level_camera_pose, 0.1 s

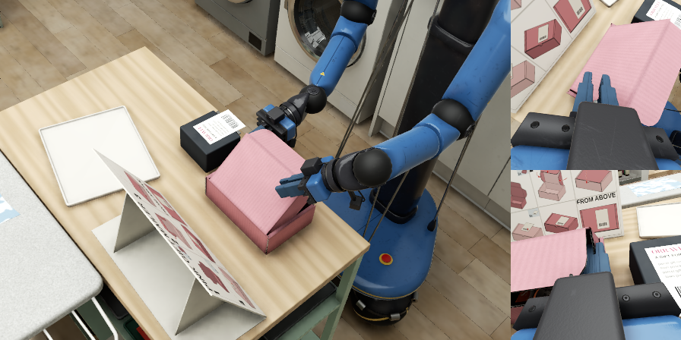R 52 1094 1009, -75 13 -65, -66 1 76, 2. L 134 1028 828, -68 68 28, 44 8 89, 13. Base. Camera 2072, 5 76 65, 100 -7 0
R513773502425513435434501576002 L534757457432568528544508589013 B500500500

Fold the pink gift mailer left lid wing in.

R513774502425513435435501576000 L528761461441570541559502581013
